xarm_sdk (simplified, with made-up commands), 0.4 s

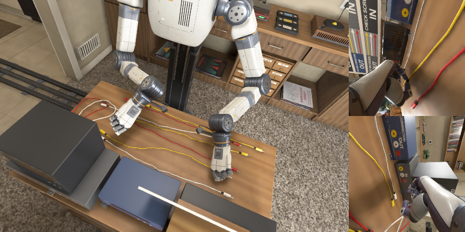R 532 -74 885, 11 -67 -74, 99 17 0, 10, tips 18 29 106, 18 64 108, 6 44 74, -10 40 66, -22 39 60. L 524 407 818, 7 60 -79, -99 12 0, 1, tips 17 -35 106, 18 -57 108, 6 -44 64, -9 -41 58, -21 -40 53. Camera 900 251 1572, -60 -15 -79, -36 93 10
right.set_servo_cartesian([531.5, -73.8, 885.5, -179.8, 42.6, 99.9])
right.set_gripper_position(86)
right.move_thumb(17.9, 29.4, 106.0)
right.move_index(17.9, 64.3, 107.7)
right.move_middle(6.3, 43.9, 74.1)
right.move_ring(-9.8, 40.1, 66.3)
right.move_little(-21.6, 38.8, 59.6)
left.set_servo_cartesian([523.7, 407.3, 817.9, -180.0, 37.4, -97.0])
left.set_gripper_position(8)
left.move_thumb(17.5, -34.6, 105.8)
left.move_index(18.4, -57.3, 107.7)
left.move_middle(6.3, -43.7, 63.6)
left.move_ring(-9.4, -40.9, 57.7)
left.move_little(-21.4, -40.5, 52.5)

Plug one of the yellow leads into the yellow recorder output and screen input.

right.set_servo_cartesian([531.4, -74.0, 885.6, -179.8, 42.6, 99.9])
right.set_gripper_position(88)
right.move_thumb(17.8, 29.3, 105.9)
right.move_index(18.0, 64.2, 107.6)
right.move_middle(6.2, 43.9, 74.2)
right.move_ring(-9.8, 40.1, 66.4)
right.move_little(-21.4, 38.9, 59.4)
left.set_servo_cartesian([500.7, 402.2, 879.8, -178.1, 48.5, -90.2])
left.set_gripper_position(3)
left.move_thumb(18.4, -43.6, 101.8)
left.move_index(20.4, -48.3, 102.8)
left.move_middle(6.3, -44.7, 63.0)
left.move_ring(-10.0, -43.4, 55.4)
left.move_little(-21.3, -41.3, 50.7)
